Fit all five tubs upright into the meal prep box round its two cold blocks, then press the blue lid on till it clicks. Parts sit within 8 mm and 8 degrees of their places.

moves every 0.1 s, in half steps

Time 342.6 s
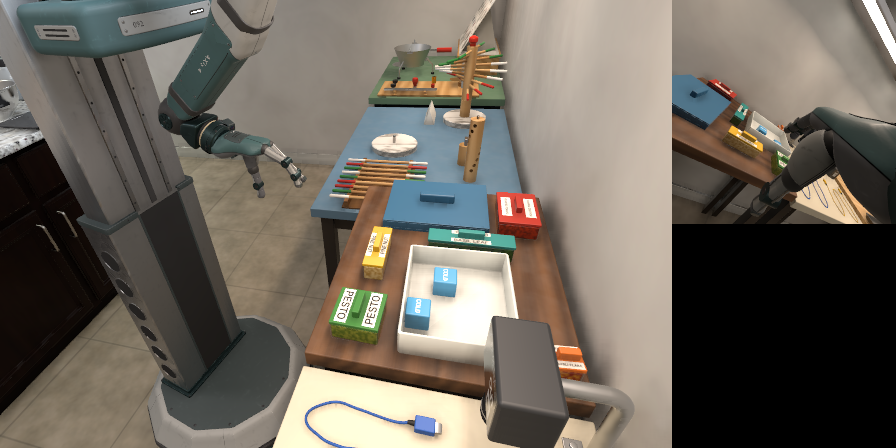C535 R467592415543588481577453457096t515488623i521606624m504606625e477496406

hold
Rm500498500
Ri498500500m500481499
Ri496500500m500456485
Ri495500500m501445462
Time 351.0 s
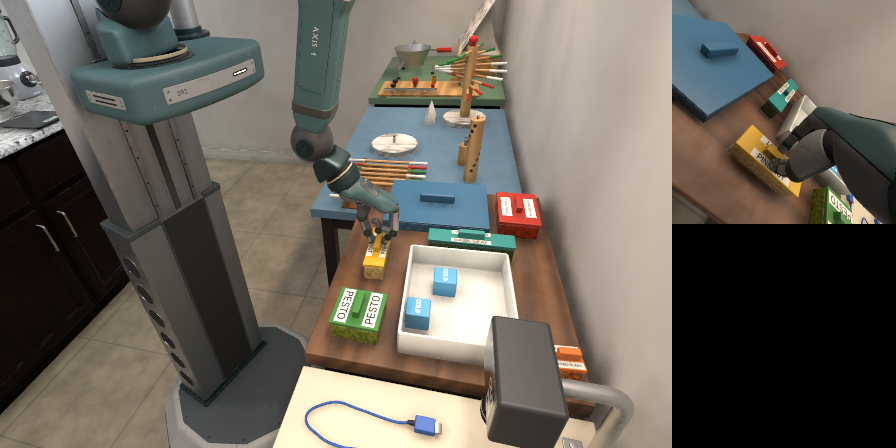C535 R514619403499600494597500476001t515535624i516559625m506544573e495478406

R500498503482474504500m500500497
R500498503480472502500m500500497
R499500504484476501500m500500497
R499500504489484501500
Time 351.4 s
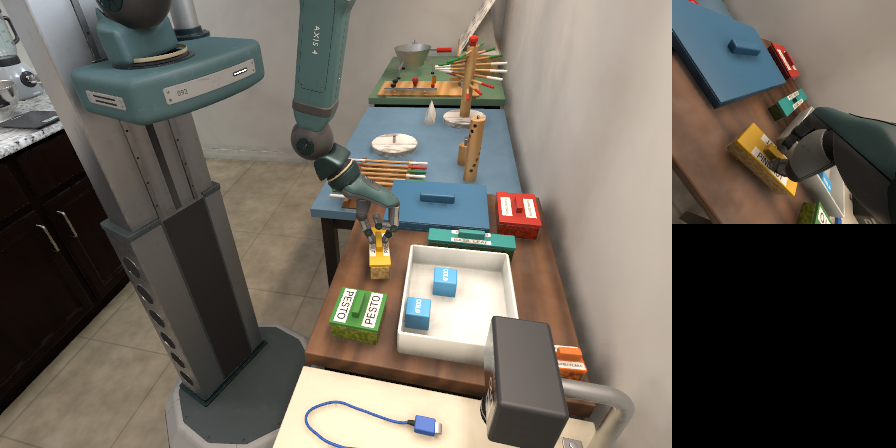C535 R514619403499598481600500495001t515536624i516559625m506544569e496479408

R499500502494490501500m500500497
hold
hold
hold
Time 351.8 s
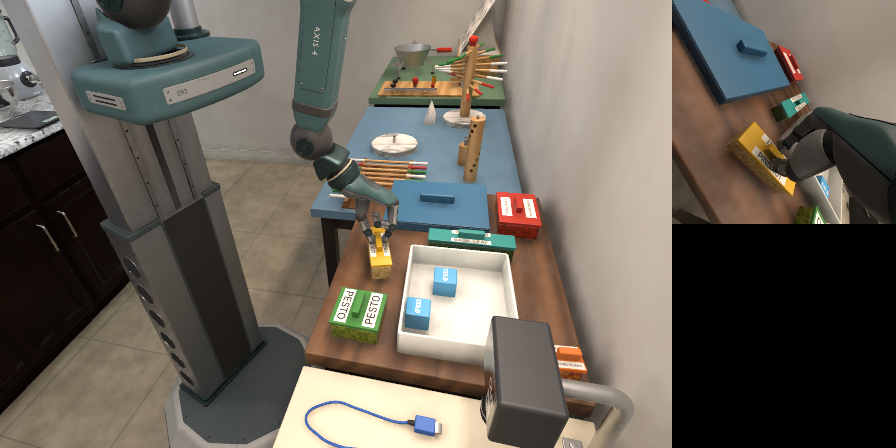C535 R514619403500597478600500499001t515536624i516559625m506544567e496479408

R500470500t501506498i501495498m500500499
R501440498t501507498i501494498m500500498
R506416492500502500500
R515408481503506500500
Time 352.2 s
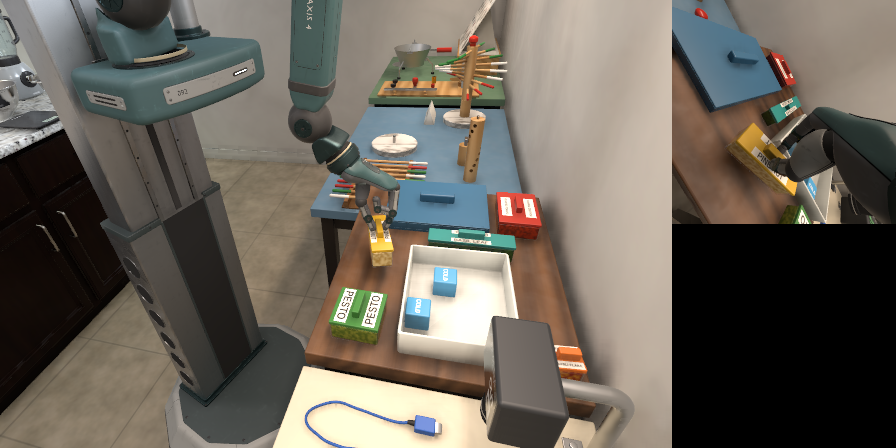C535 R515608403500597478600500499000t515536624i516559625m506544565e491467409

R536434454506516499500m500501499
R556470427508524499500
R569492414508526499500
R567502417508524499500
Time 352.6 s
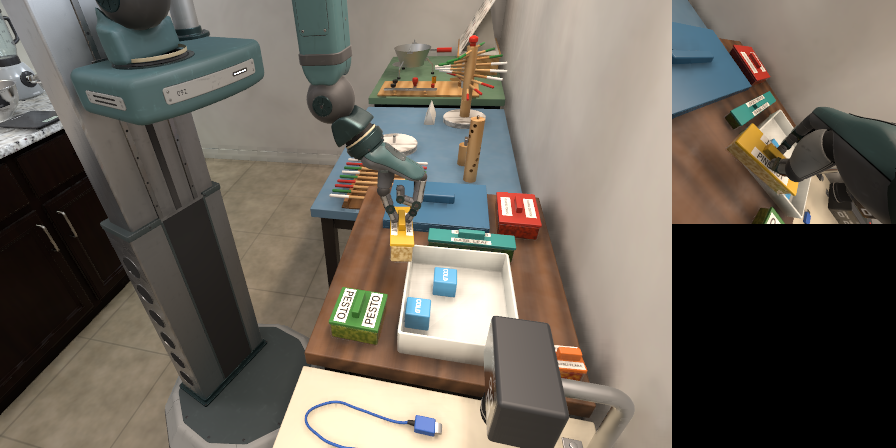C535 R526599390497599483599500484001t516536624i516559625m506545564e484459405

R545510442507518498500
R524516466502510497500
R508512486
R502504494
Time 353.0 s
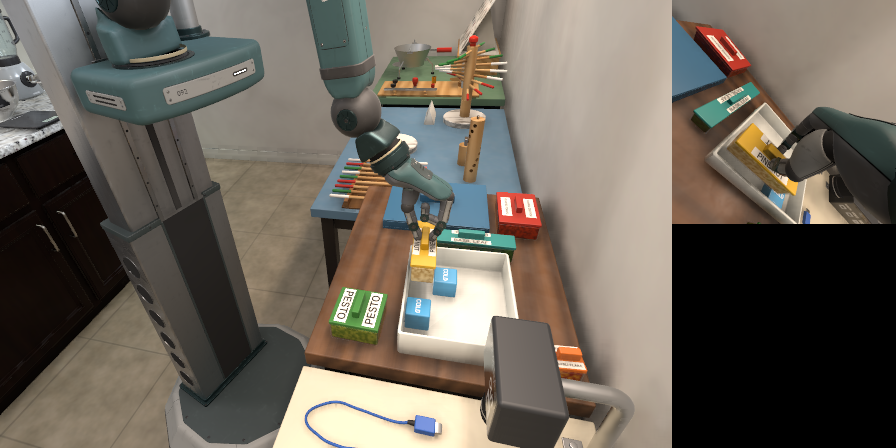C535 R532602381497599487597500475001t516536624i516559625m506545564e486463401

hold
hold
hold
R497516500501502498500
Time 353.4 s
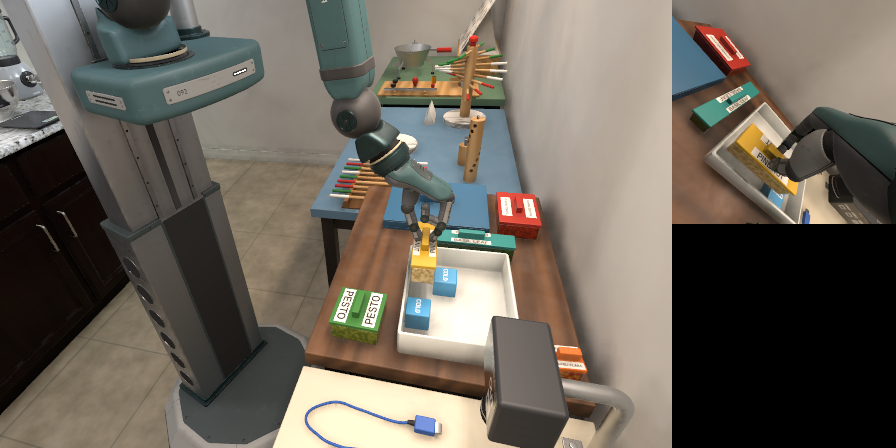C535 R532602381497599486597499475001t516536624i516559625m506545564e486464401

R493532499500504497500
R496538499500502497500
R498540499
R499546502
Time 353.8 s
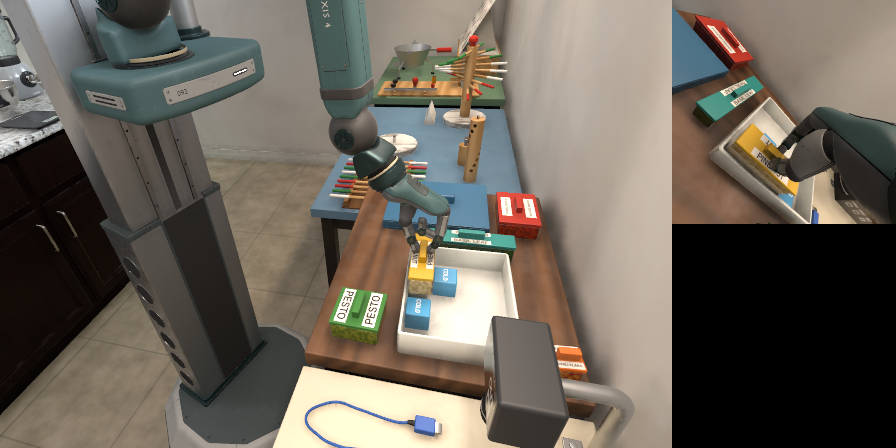C535 R532609381498599487596498474001t516536624i516559625m506545564e489471399

R499550502
R500538500
R500520500
R500506500
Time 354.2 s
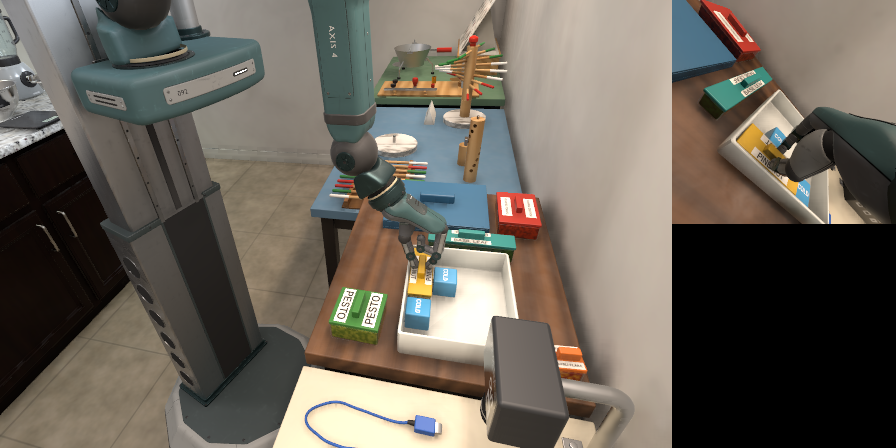C535 R532618381499599487596498474001t516536624i516559625m506545564e492478398

hold
hold
Rt501503499i500497499
Rt500499500i500499500
R500498500t500498500i500502500
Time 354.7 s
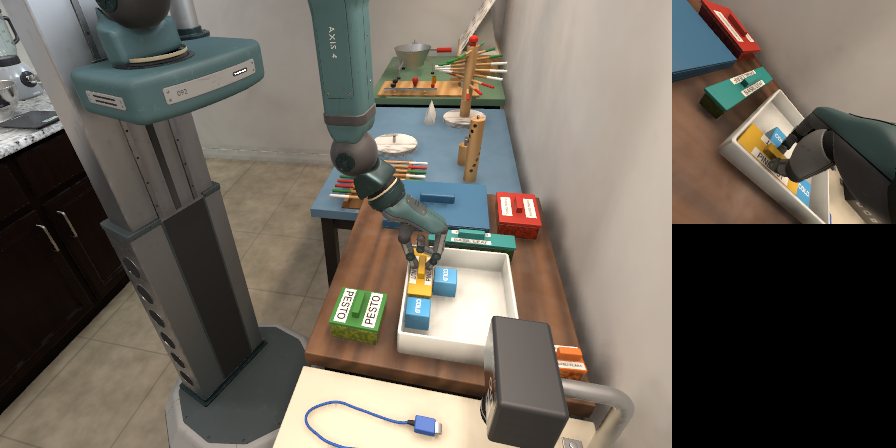C535 R532618381499599487596498474002t515535624i516560625m506545564e492478398

R498494499t500496500i500504500
R496478499t500493500i500506500m500500502
R489462494499500502500i499506500m500499505
R464464475495500504500i499503500m500500504
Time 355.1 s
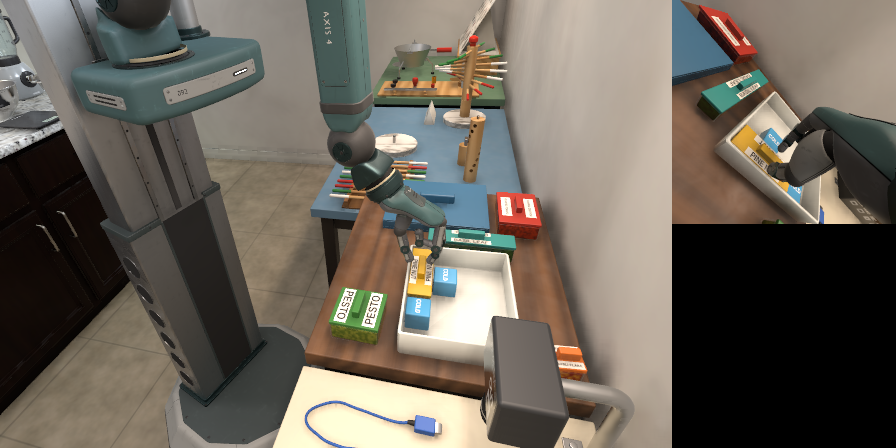C535 R530612380498599486597498474012t515529624i516566625m507544567e490474398

R435476457489502504500m500499506
R418488446486502505500m500499505
R414498444485502506500
R417504443485504506500m500500502
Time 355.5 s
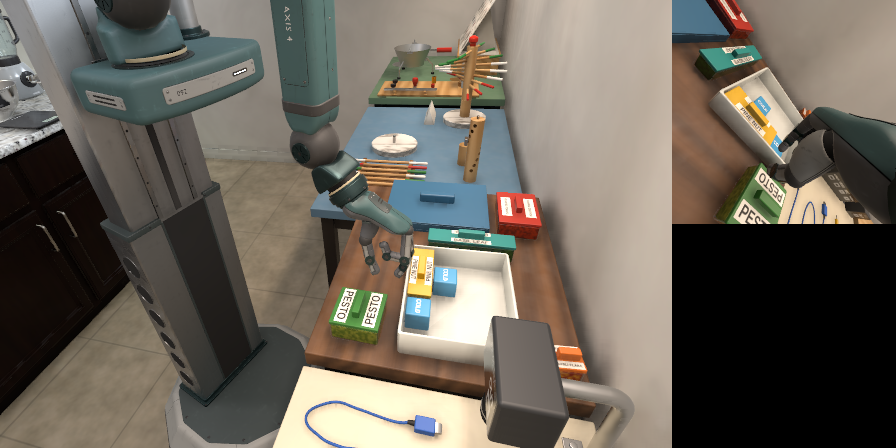C535 R512610369494597476596499472012t515528624i515566625m507543573e484470390

R424508448487504507500m500500502
R445516463491504505500
R469520478
R487514490t500499500
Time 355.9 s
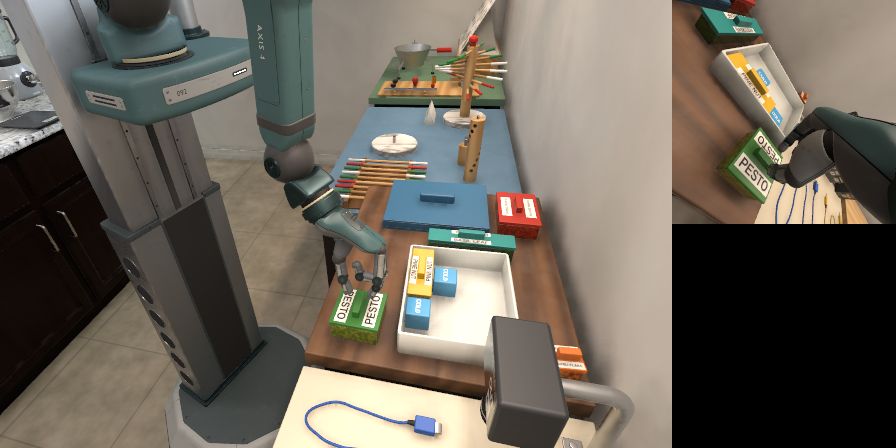C535 R503613362491595471595500470012t515528624i515566625m507543574e480473382

hold
hold
hold
hold
hold
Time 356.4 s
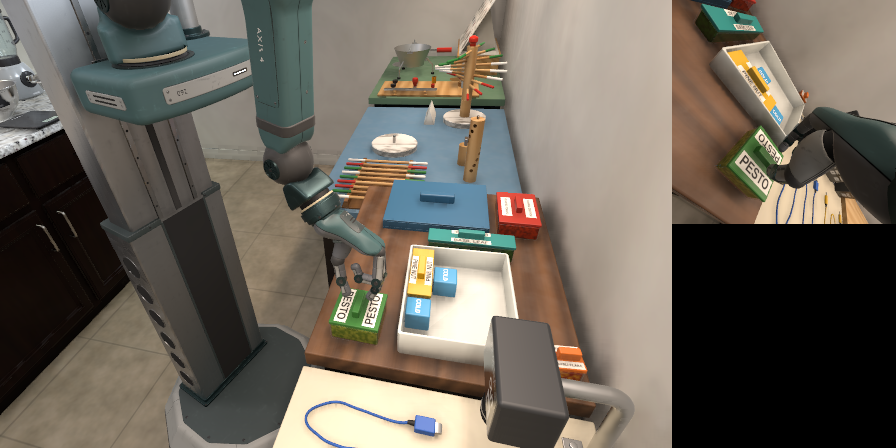C535 R502613362491595471595500470013t515527624i515566625m507543574e480474382

R500514500t500504500i500496500
R499526502
R499528502t500504500i500496500
R499520502t500503500i500496500
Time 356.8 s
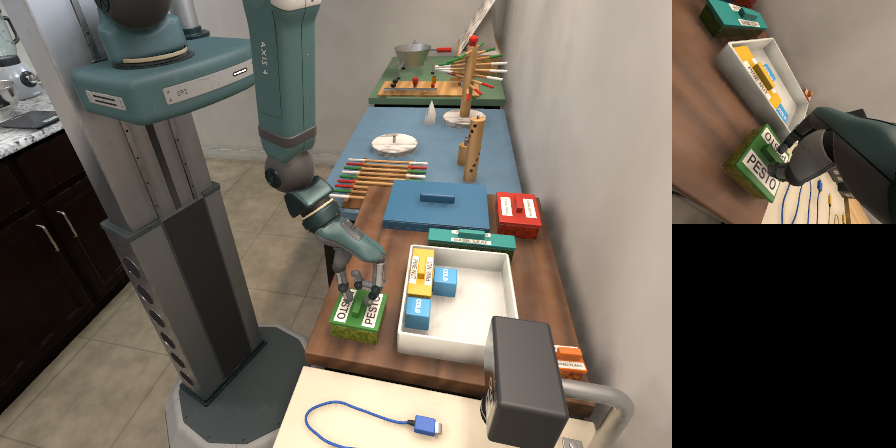C535 R502618362491595471595500470008t515531624i515563625m507543574e481478381

R500510500t500503500i501496500
Rt500503500i501495500
Rt500503500i501495500
Rt500503500i501495500
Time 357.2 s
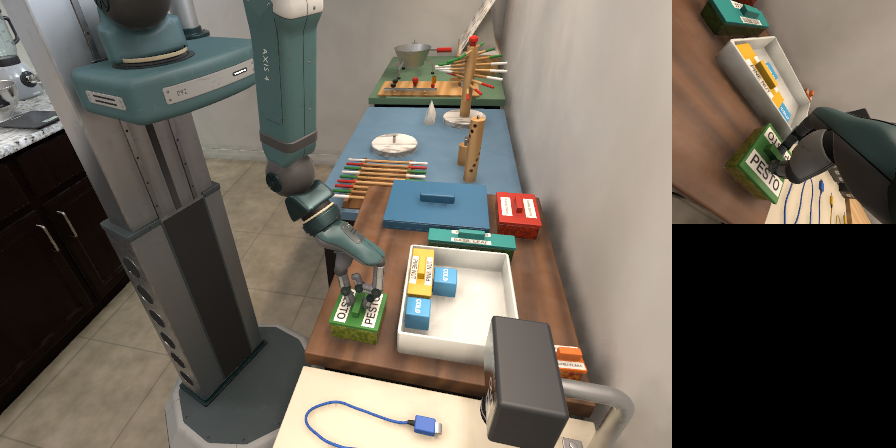C535 R502619362491595471595500470003t515533624i516559626m507543574e481479380

Rt500499500i500497500
Rt500503499i500496498m500500499
R498502499507508498500t500506498i501494497m500500497
R498500496514520495500
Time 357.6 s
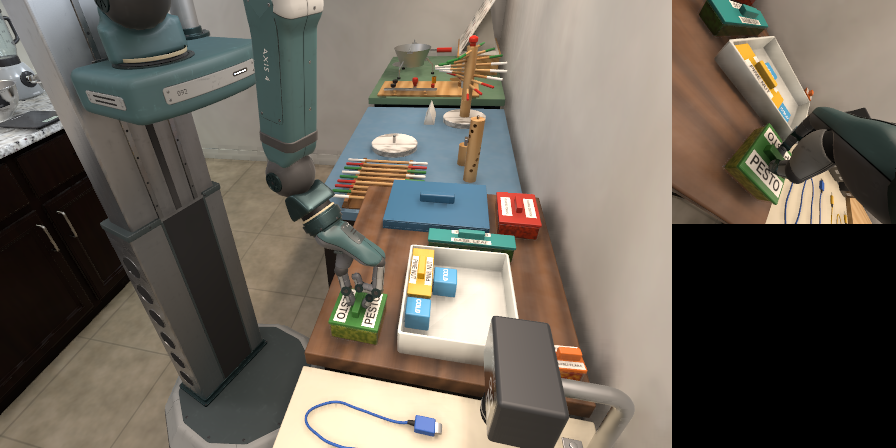C535 R502619362491596473595500468002t515534624i516557625m507543573e481479380

R498498496518526493500t501507498i501494498m500500497
R498498496519528492500t501504499i501496499m500500497
R498498496519530489500m500500497
R498498496519530489500m500500497
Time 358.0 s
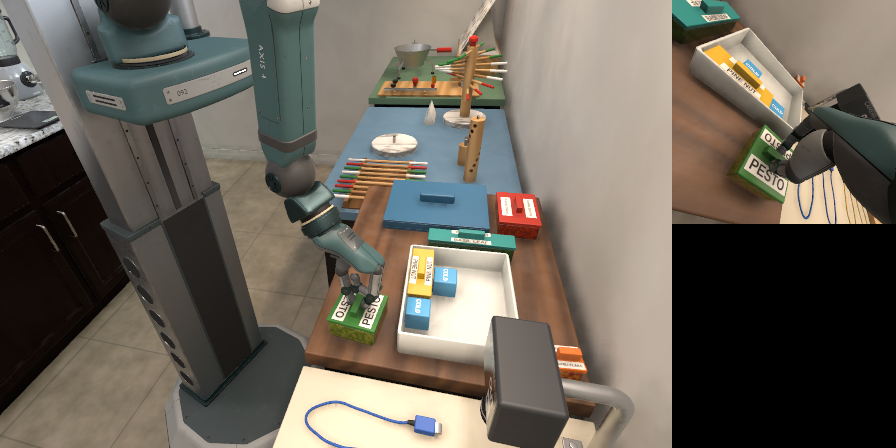C535 R502619362493599488586500449002t515534624i516557625m507543569e480478379

R498498496517530488500i500496499
R498498496516528489500
R497500498513524490500
R498500496509518492500
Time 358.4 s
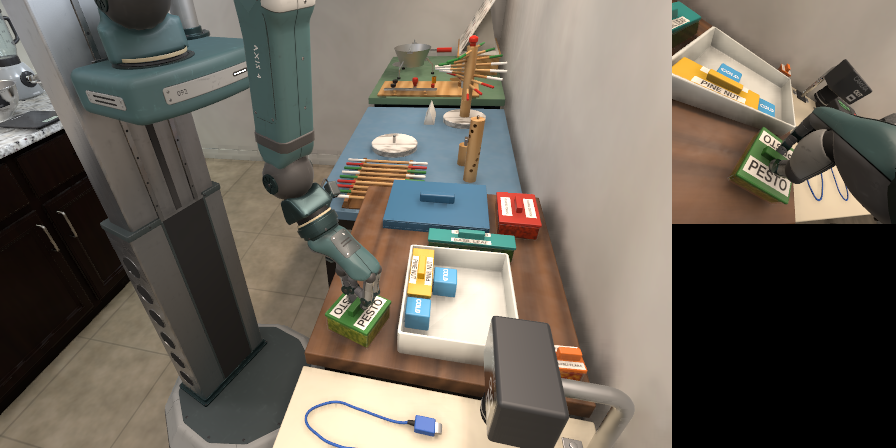C535 R502619362500600500574500433002t515534624i516558625m507543568e478478378

hold
hold
R499500502500500500500
hold
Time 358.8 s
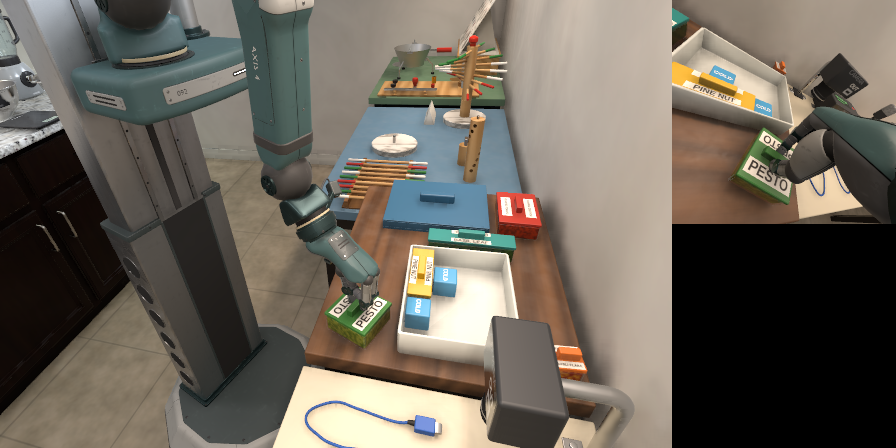C535 R502619361502600502571500430002t515534624i516558625m507543568e478478377

R500494500
R500474500
R500448500
R504422501
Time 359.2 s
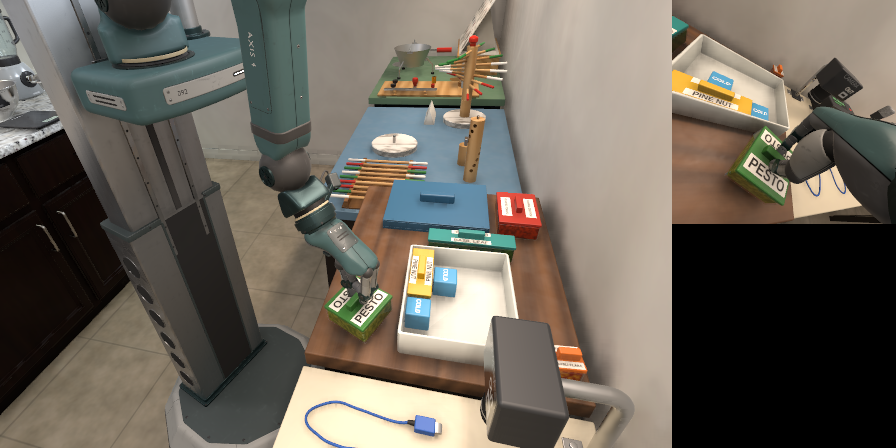C535 R502613361502600502571500430002t515534624i516558625m507543568e477472379

R516410505500496500500
R549430515499486502500t501505499i501495499
R580464527498476503500t501506499i501494499
R600488532498472503500t501507498i501493498m500501499
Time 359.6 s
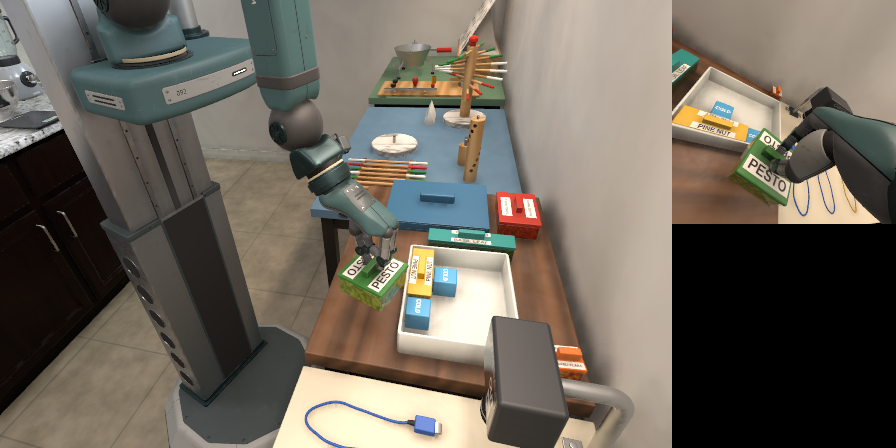C535 R511599364501600501578500437001t516534624i516558626m507543568e475460388

R603496534498474503500i501492497m500501498
R601498536496474502500t500508498m500500497
R601498536496474502500m500500497
R601500536496476502500
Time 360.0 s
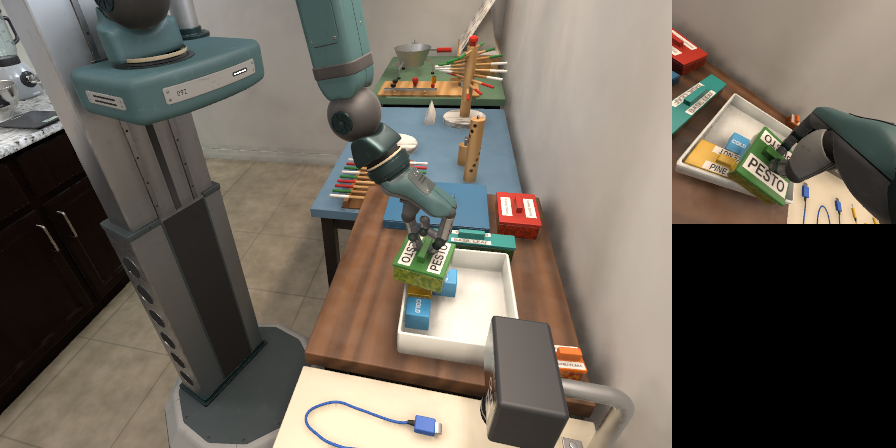C535 R533599371498600498589501454001t516534624i516557625m507544565e482462396

R601500536496478502500m500501498
R599500536497480500500
R591502533497482500500
R563512523497486500500
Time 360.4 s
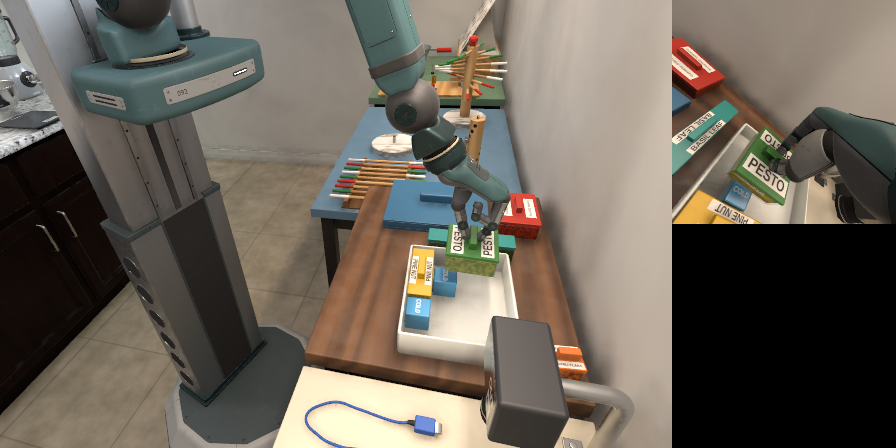C535 R554599378497600496595501468002t515535624i516557625m507545563e489468402

R536516513
R515510507
hold
R499500502498500499500
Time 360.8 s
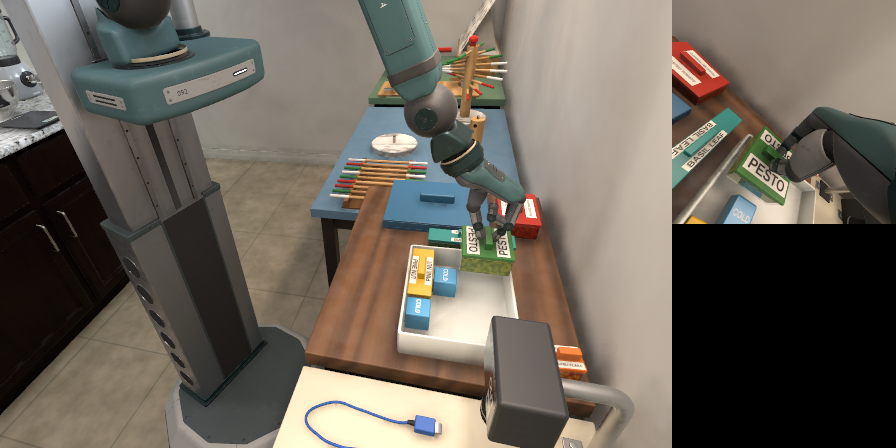C535 R559602380497600495596501471002t515535624i516557625m507545563e491472403

hold
hold
R500498500500500500500
hold
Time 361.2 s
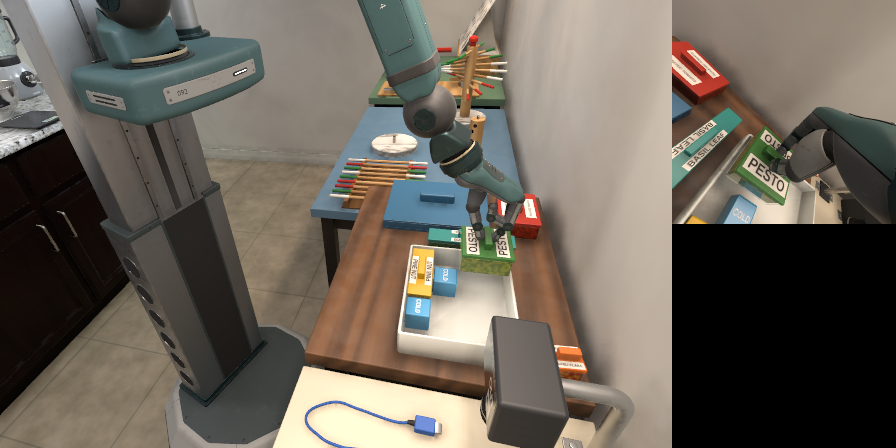C535 R559602380497600495596501471002t515535624i516557625m507545563e491472403

hold
R500514497498500499500
R498530496500500497500
R498538499
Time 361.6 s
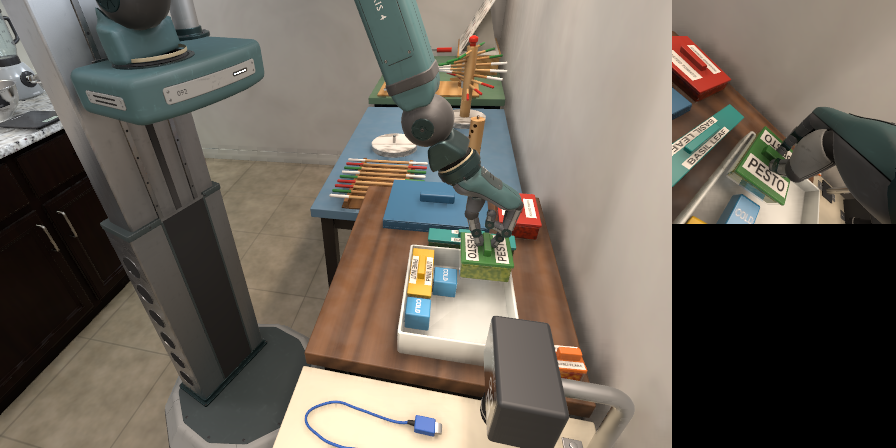C535 R559606379498600494596500471002t515535624i516557625m507545563e492475402

R500540500
R500546500
R498550499
R498536499
